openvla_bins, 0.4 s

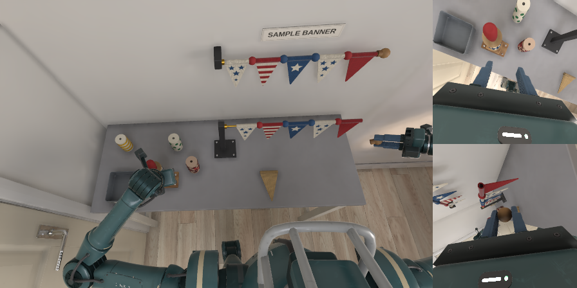R 582 -12 839, -81 -10 59, 44 57 69, 28. L -180 114 782, -2 8 100, 98 -21 4, 52. Base. Camera 990, -5 -42 -91

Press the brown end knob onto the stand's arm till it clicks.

129 94 131 124 75 156 0 128 128 128 128 128 128 120 128 128 128
